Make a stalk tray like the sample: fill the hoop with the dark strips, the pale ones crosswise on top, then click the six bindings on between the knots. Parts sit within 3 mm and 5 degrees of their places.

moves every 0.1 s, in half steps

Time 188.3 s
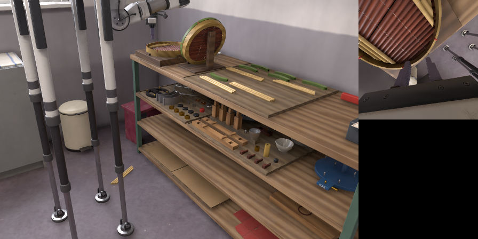C526 R464605748500600500507500400043e506536670

R454502445
R435502427
R424504415
R422504409498500501500
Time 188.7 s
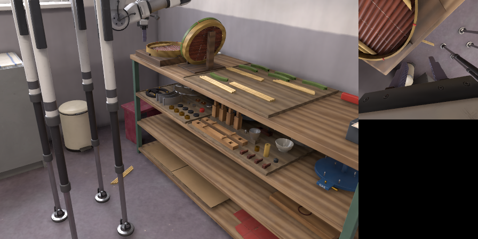C526 R451605734500600501507501400050e507533666

R422504409
R423506413e497490499
R431504422e495494504
R444502437
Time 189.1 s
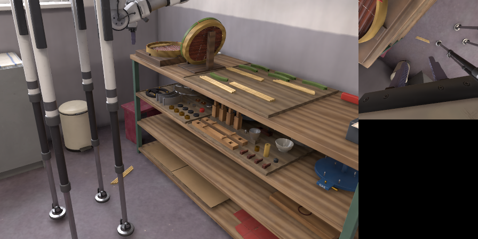C526 R436606717500600500507500400050e507530665

R462502455
R474502469
R487502484
hold
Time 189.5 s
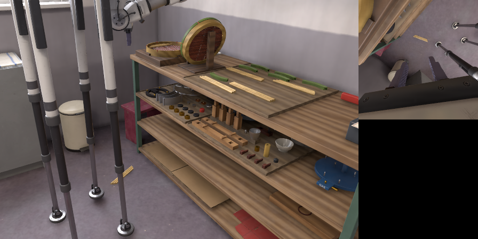C526 R431606712500600500507500400050e506529666

hold
hold
B496501500
B486503500
B470507500
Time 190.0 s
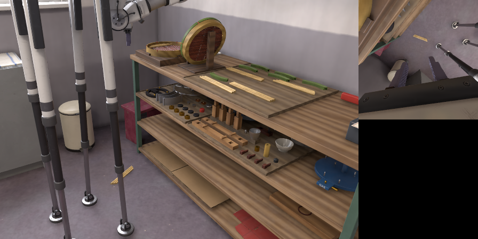C526 R430607711499600500507500400050e504529665

B456511500
B445513500
B441514500
B443513500
